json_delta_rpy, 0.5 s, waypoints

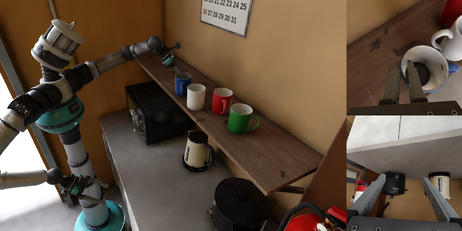R 306 -203 182, 74 29 -61, -36 93 0, 80. L 555 308 577, 66 11 -74, 16 -99 0, 13. Camera 790 -709 1055, -23 79 -57, 96 29 0

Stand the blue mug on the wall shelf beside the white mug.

{"right": {"position": {"x": 0.2, "y": -0.1, "z": 0.0}}, "left": {"position": {"x": 9.9, "y": -8.3, "z": 1.6}, "rotation": {"roll": 0.4, "pitch": 0.2, "yaw": 0.0}, "grip": 0.00}}
